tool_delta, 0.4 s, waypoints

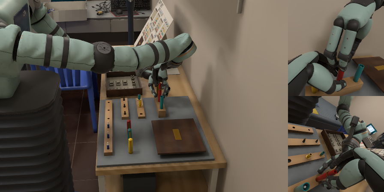R 59 552 1083, 0 100 0, -58 0 82, 15, tips 13 26 104, 20 53 105, 5 53 105. L 58 594 1087, 7 57 -82, -100 0 -9, 17, tips 13 -25 104, 20 -54 105, 6 -55 105. Base. Camera 661, 0 48 88, 100 0 0

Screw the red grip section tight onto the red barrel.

R500501500500500507492t500504500i500496500m500496500 L500500500500500500490t500496501i500505500m499507500
